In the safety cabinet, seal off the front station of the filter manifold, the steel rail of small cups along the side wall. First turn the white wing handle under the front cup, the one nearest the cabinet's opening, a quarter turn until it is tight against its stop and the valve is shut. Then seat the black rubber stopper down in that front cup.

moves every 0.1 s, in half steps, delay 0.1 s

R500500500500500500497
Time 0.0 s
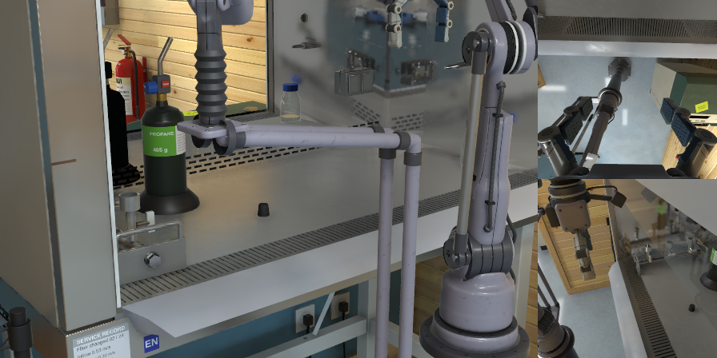C516 R568535596500600500580501560106

R492510501498502504500
R480526500499504510492
R466546501498506518500
R450562503494508525493
R440572504493510531500
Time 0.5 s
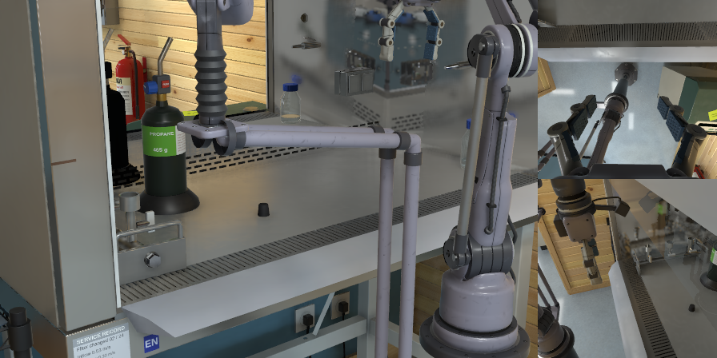C516 R560544596487599497582512556089

R434576502493510533493
R428578503491510535500
R424578503491508535493
R424574505489506535500
R422568506489504533494
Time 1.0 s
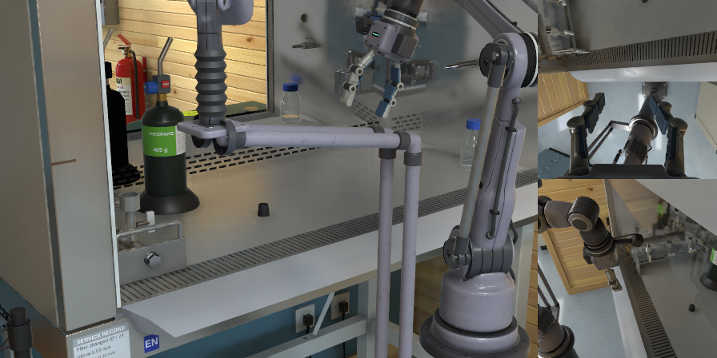C516 R541565597457590492578542547075

R418566504489502533500
R414564504487500533493
R412560507487498533500
R410556507485498534500
R410554505485496532500
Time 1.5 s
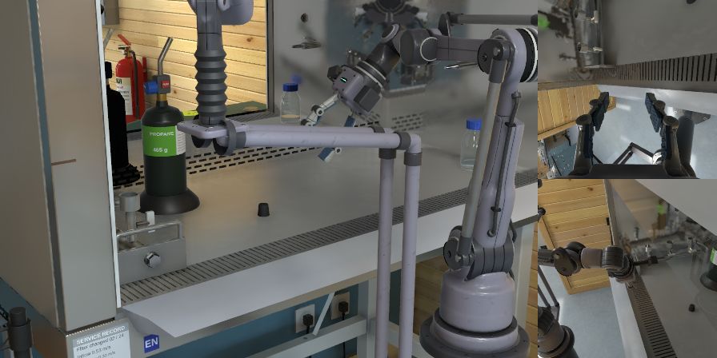C516 R518582598432571481560569540061

R408550505483494532500
R406548505481492532500
R406544507481492530500
R406542507481490528500
R404542505481490528500
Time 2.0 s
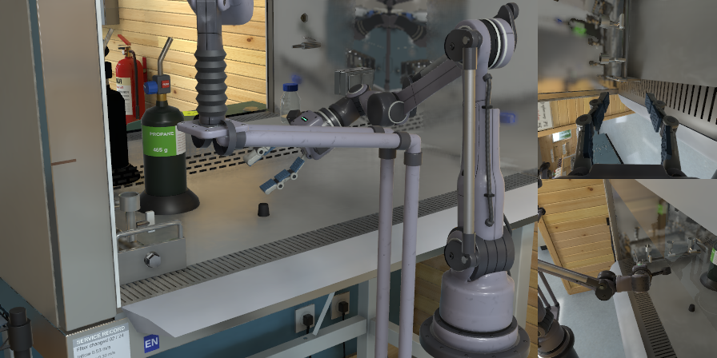C516 R493595599417545465535589530061

R406542503478490526500
R408544503476488526500
R410544503476488524500
R409546499476486524500
R421542496478488520500
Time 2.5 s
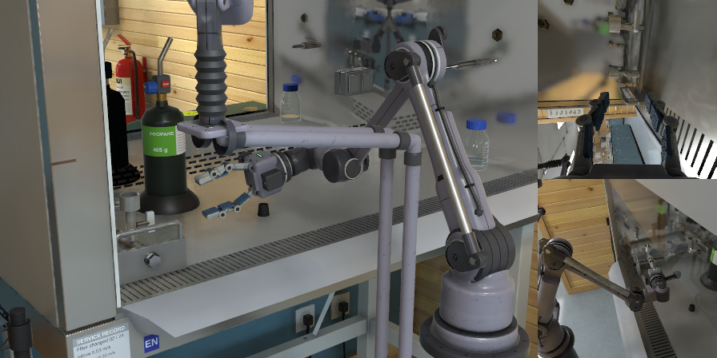C516 R468606599415515449510599511061

R437536494481490516500
R457528494487492511500
R475520494493496507500
R487510495496498502500
hold
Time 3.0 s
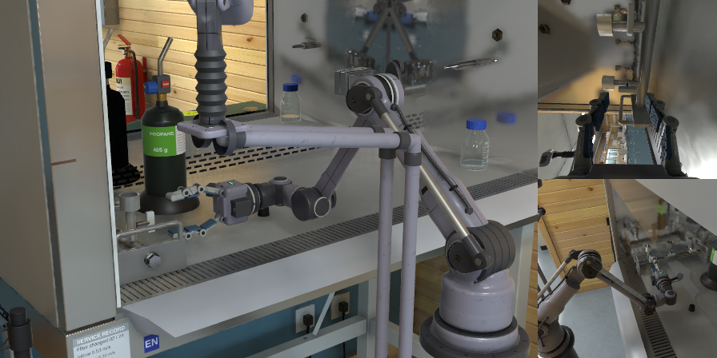C516 R458613597418500443500600500061

hold
R500500500500500500500
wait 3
R489500491
R476498478
R465498469498498500500
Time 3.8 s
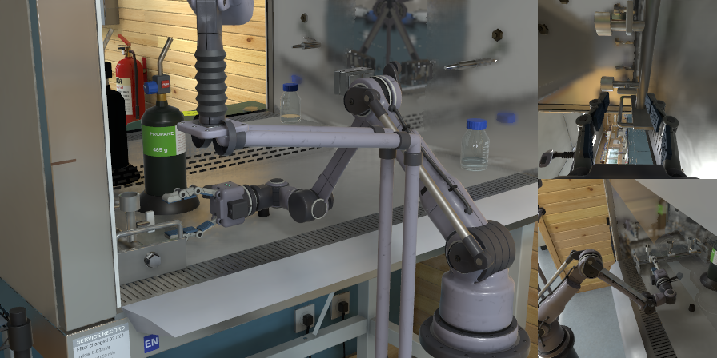C516 R455613595418500443500600500061

R463498469
R470500477
R478500484
hold
hold
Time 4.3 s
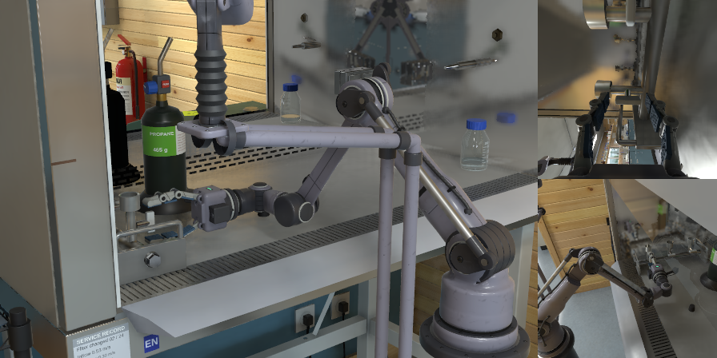C516 R448613589418500442500600499061

hold
R500500500500500498472
hold
R500500500500500500500
hold
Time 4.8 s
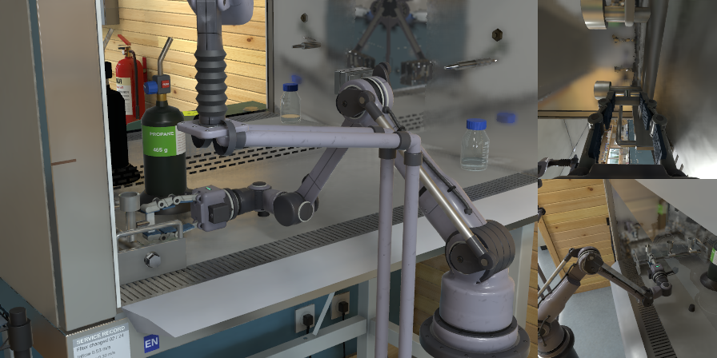C516 R448613589418501442501600499039

hold
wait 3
R500498500485500491500
R500498500468500479500
R500498500450500467500
R500498500435502456500
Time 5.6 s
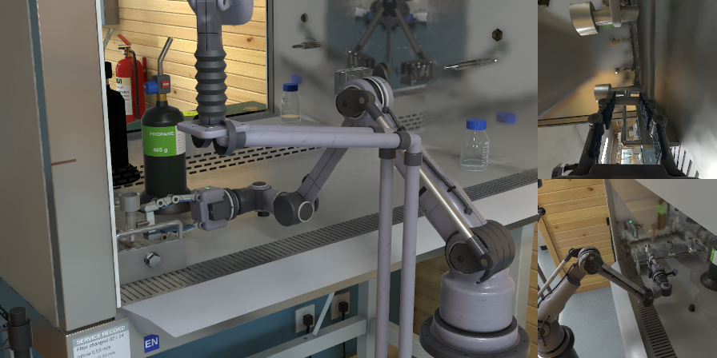C516 R448613589418500442516596478039

R500498500427502449500
R500500500422502447500
R500500500422502447500
R500500500425502449500
R500500500433502454500
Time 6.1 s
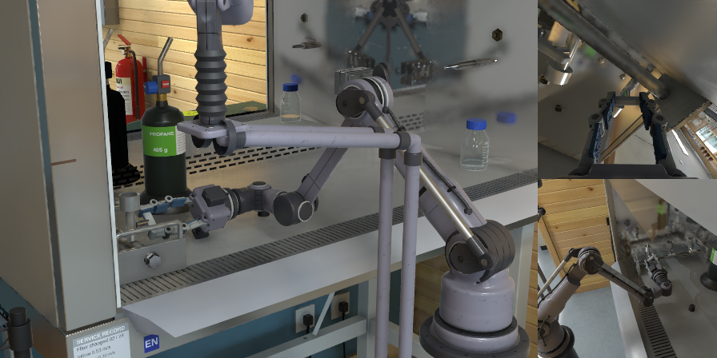C516 R448613590418500442550551430039

R500500500444502461500
R500500498455502468500
R500500498468502477500
R500500498481502486500
R500500498489502491500
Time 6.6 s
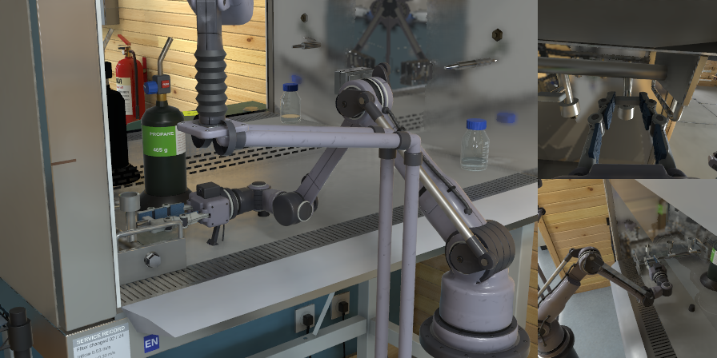C516 R448613590419500442558500419039

R500500498493502495500
hold
hold
R500500498498502498514
hold
hold
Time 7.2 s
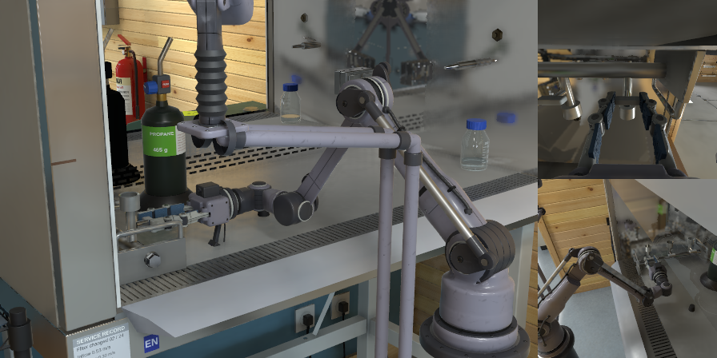C516 R448613589418500443557497418049

hold
R504500504
R517500514
R532498523502500500500
R539498526514500499500
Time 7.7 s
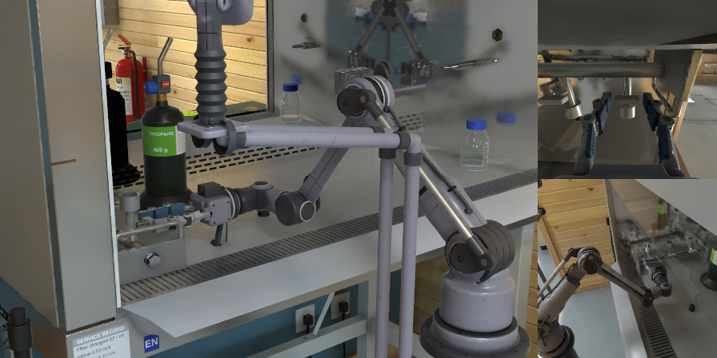C516 R450613590418501443557496418053

R537500525528498495500
R533500527535498492500
R533498527537498492500
R533498529540496494500
R531498531539496492500
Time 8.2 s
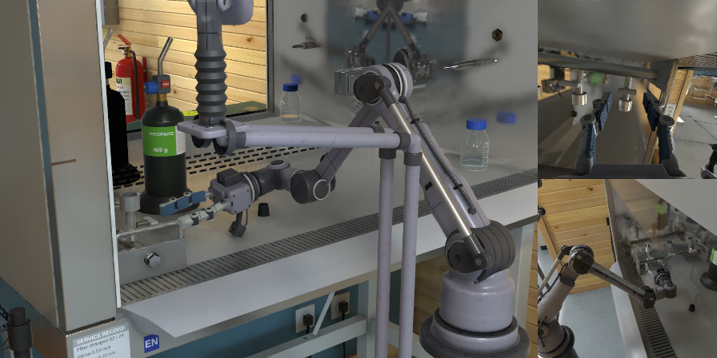C516 R460612598419520445558517421053

R529496531537496492500
R529496531537494492497
R527496533537494492500
R527496533537492490500
R527496531537492490500
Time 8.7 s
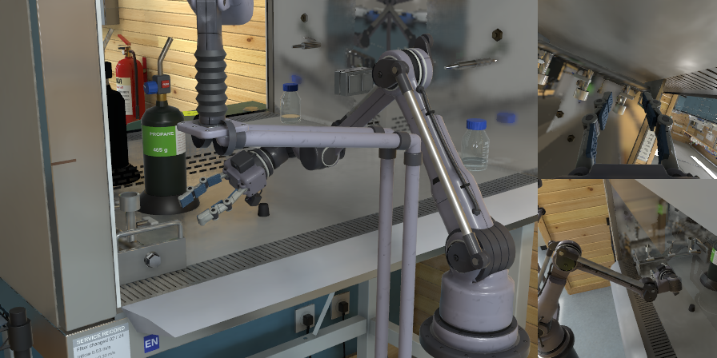C516 R468611607424545452564539434050

R525496532537492490500
R525496534535490490500
R525496534535488490500
R525494534535488490500
R523494534537488488497
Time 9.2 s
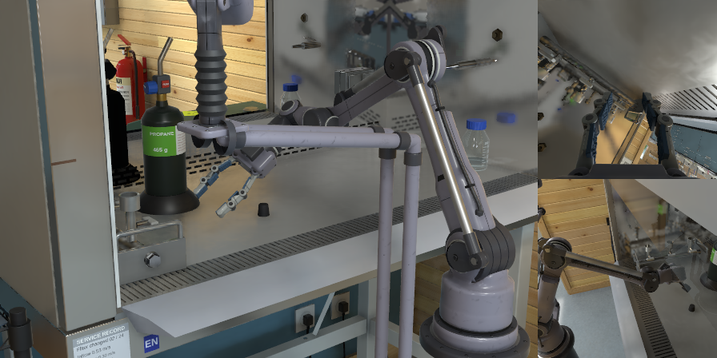C516 R474610615432564463573551454050

R523494534537488488497
R523494532535488489500
R525494534533488489500
R523494534535486489500
R523496534535484489500
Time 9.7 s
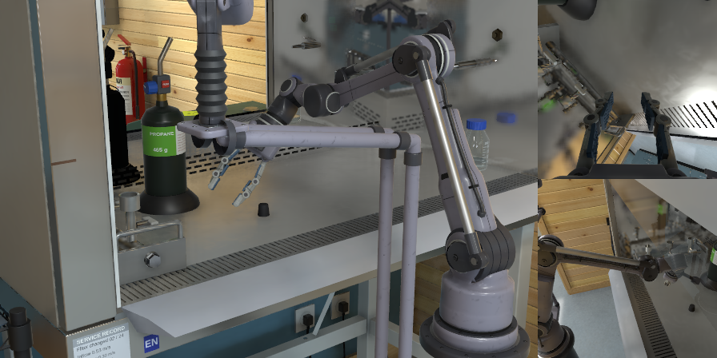C516 R482609626444581482583554484047

R523496532533484489500
R523494534533486489500
R523496534533486487500
R523496534535484487500
R523496534533482487497
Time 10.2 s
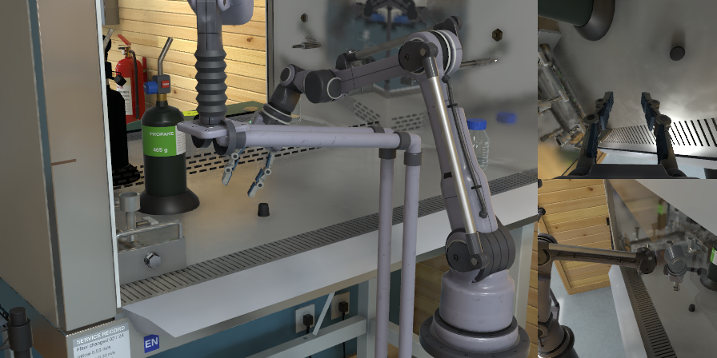C516 R488608635455589501589544513047

R523498534533484487497
R526500536533484485500
R523502534533482485500
R523504534531482485500
R523510532531482485500
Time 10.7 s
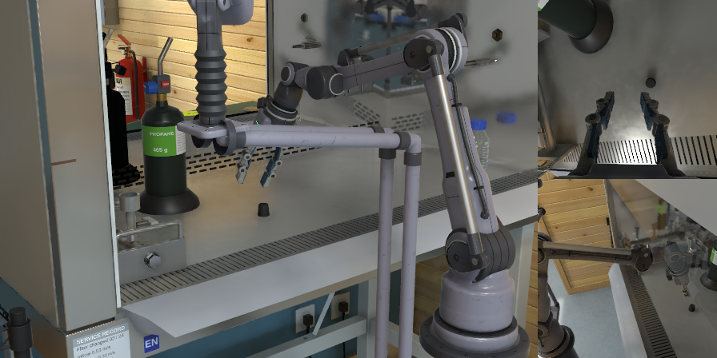C516 R495607644465591523589525539044

R521514530531484485500
R514516523527486487500
R509518513521488490500
R505514506513490493500
R502510502508494495500
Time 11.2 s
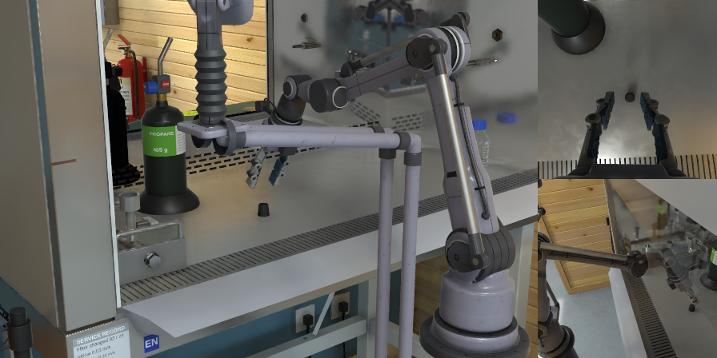C516 R499612650471587539584504554044

hold
hold
hold
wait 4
R500514500
R498528502502498498500
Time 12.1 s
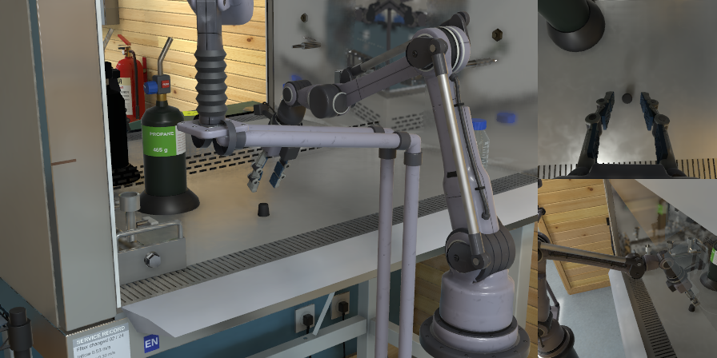C516 R499613650471587541583501556044

R498536502
R498538500
R500530500
R500518500
R500508500
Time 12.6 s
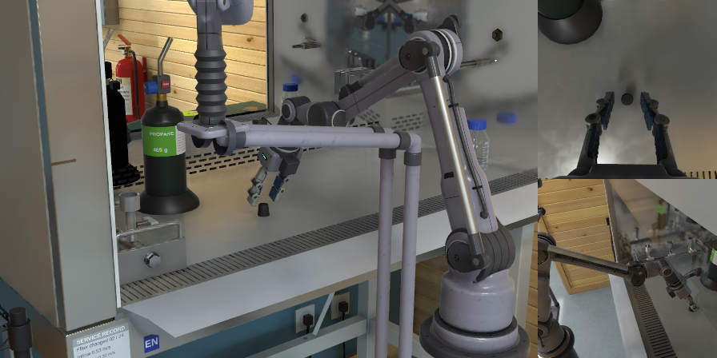C516 R499621651472587541583500556044

hold
R500502500500500500471
R500500500
hold
hold
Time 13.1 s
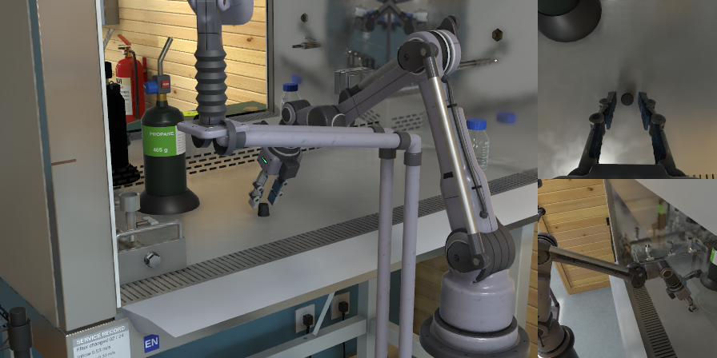C516 R499622651472587541583500556020

hold
hold
R500500500500500500496
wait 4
R498486498
R495468494500498500500
R484450481500494500500
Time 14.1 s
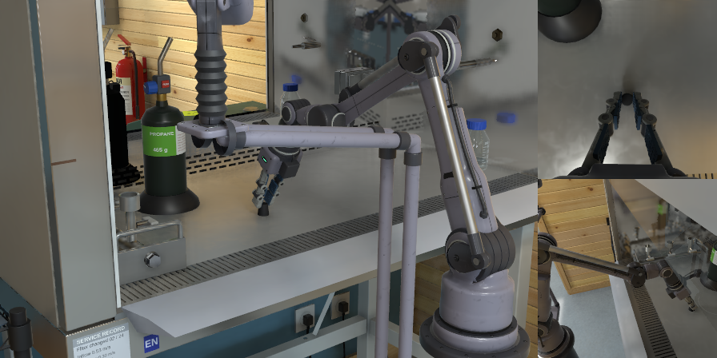C516 R498620650472587541583500556019

R473438469500492500500
R457434454502488500500
R448440441502484500500
R441448431500482500500
R437454428500480500500
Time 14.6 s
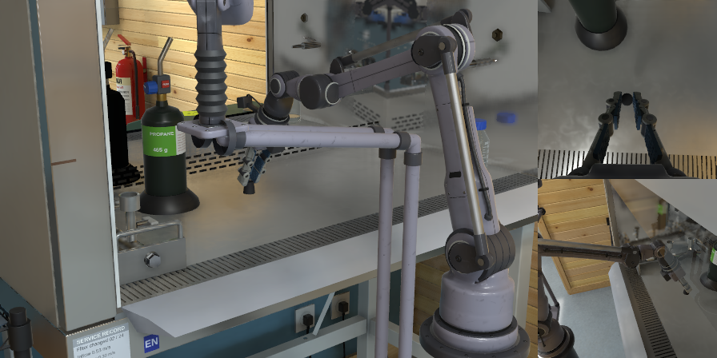C516 R488604639468587539576499565019

R435460428500478502500
R434466426500478502500
R434468426498480500500
R434468424498480500500
R434468424500478500500
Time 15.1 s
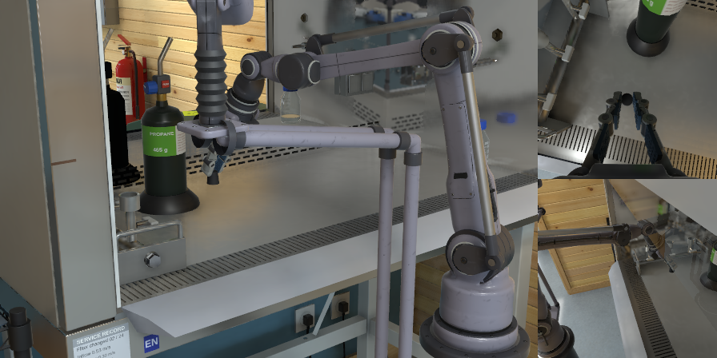C516 R471594619461587531562499578019

R434470424500478502500
R432472424500478502500
R432474422500478500500
R432480422500480500500
R434486426498480502500
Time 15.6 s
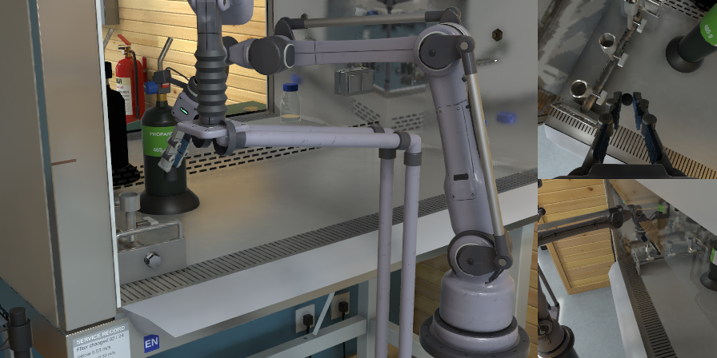C516 R455586600456587524547499588019

R443492435498482502500
R453498446500486500500
R468502463
R482502480
R493500491
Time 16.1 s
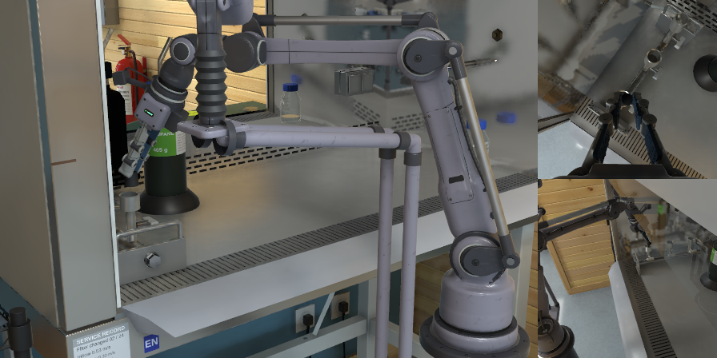C516 R441585583454587518535499594019

R498500496
hold
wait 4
R500502500
R500506500
R502510500
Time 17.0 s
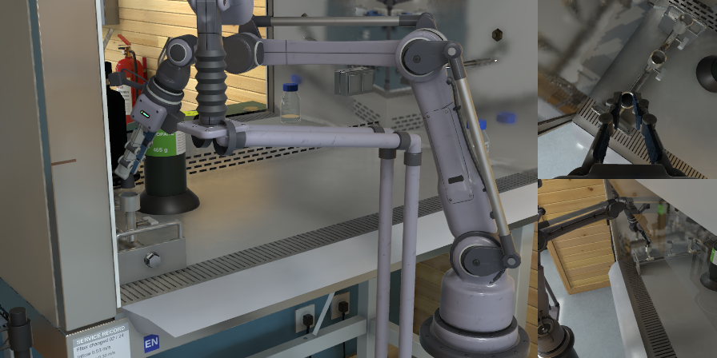C516 R440585583453587518535499594019

R502512500
R502512500
R502512500
R502512500
R500510502
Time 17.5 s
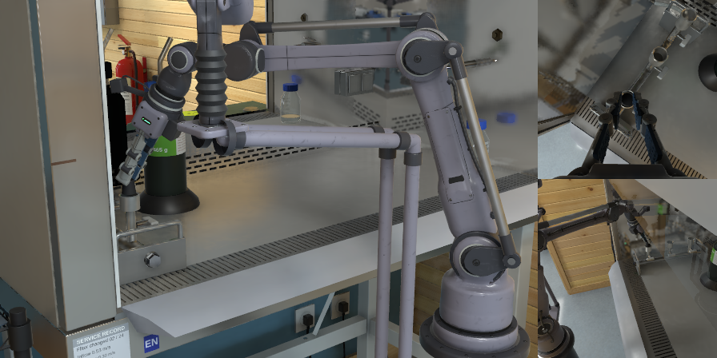C516 R440588582453587518535499594019

R500500500
hold
hold
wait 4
R500498502
R498496502
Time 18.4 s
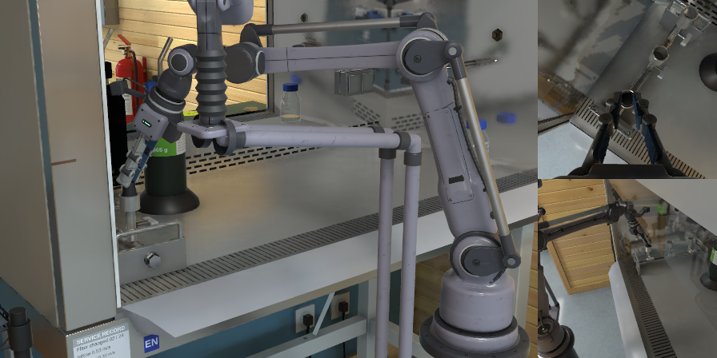C516 R440589583453587518535499594019

R498498502
R500506500
R500510500
R500512500
R500512500
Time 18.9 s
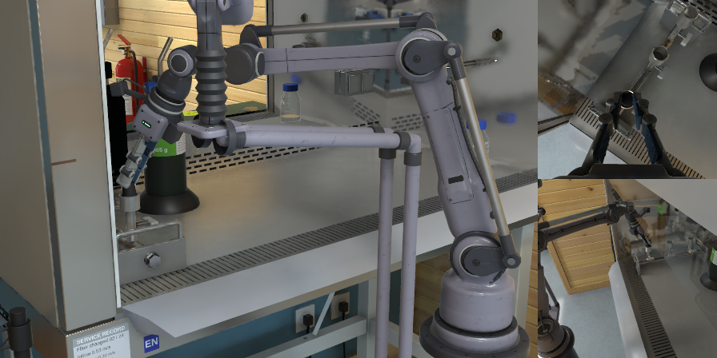C516 R440590583453587518535499594019

R500512500
R500512500
R500510500
R500510500
R500512500
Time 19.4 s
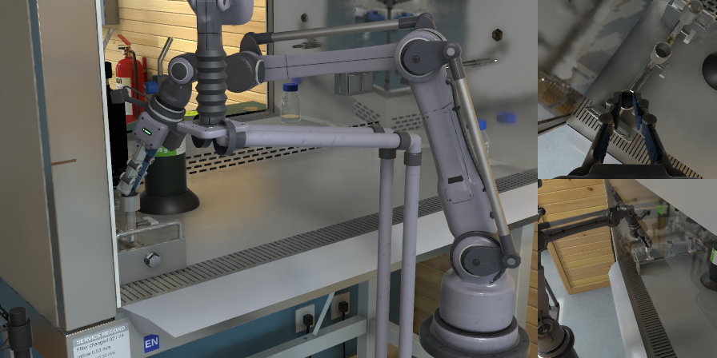C516 R440592583453587518535499594019

R500510500
R500500500
hold
hold
hold
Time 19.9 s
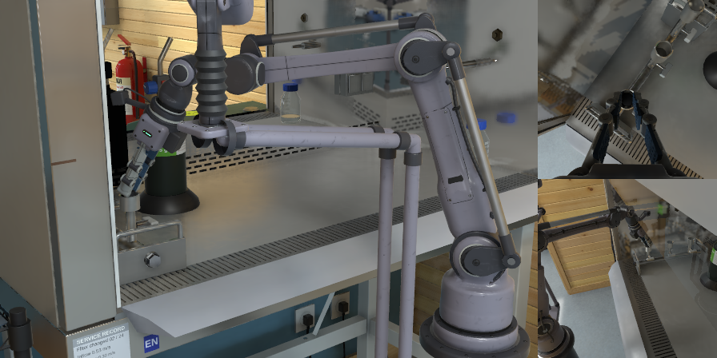C516 R440593583453587518535499594019

hold
hold
R500500500500500500515
hold
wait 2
R500496500
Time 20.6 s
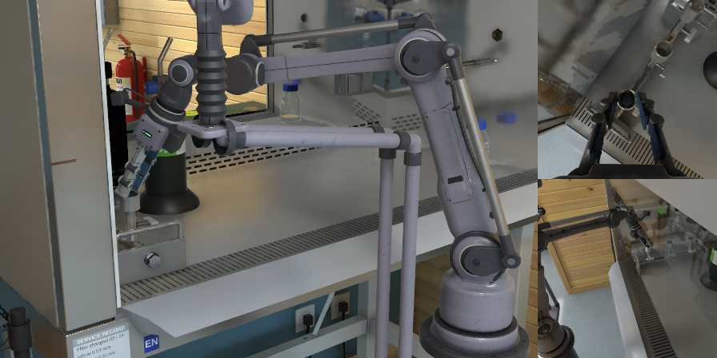C516 R440593583453587518535499594034

R502486500
R510476495500500500506
R533472487
R554472479500500500515
R570478475
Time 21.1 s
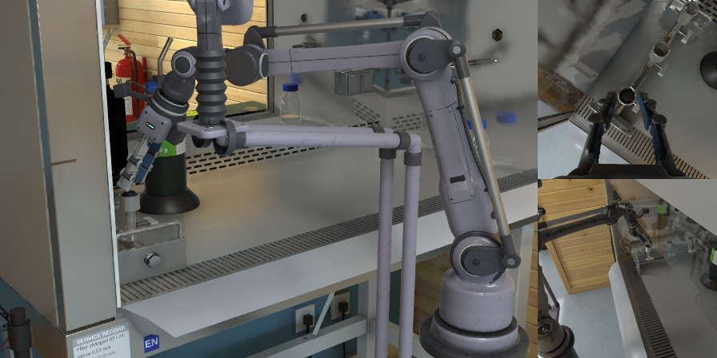C516 R445588581453587518535499594043

R579482470500500500509
R581486470
R577486470
R570488473
R560490478
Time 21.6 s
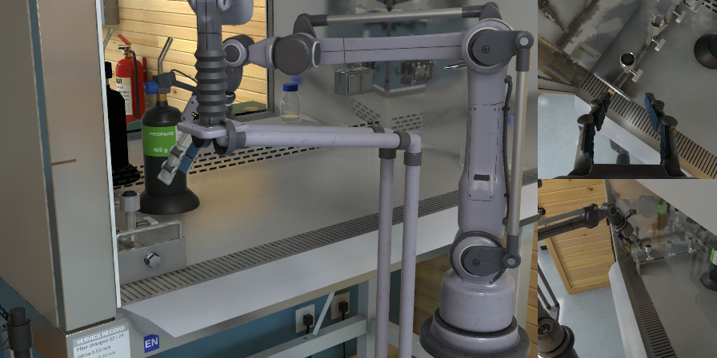C516 R464584574453586518535499594058

R543492484
R527494489
R512498495
hold
hold
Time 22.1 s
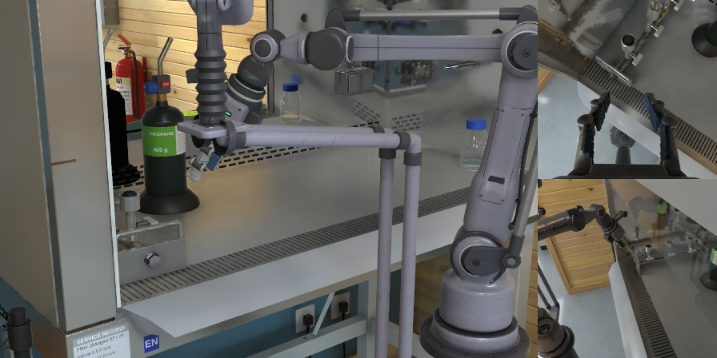C516 R474582570453587518535499594058

hold
hold
hold
hold
hold
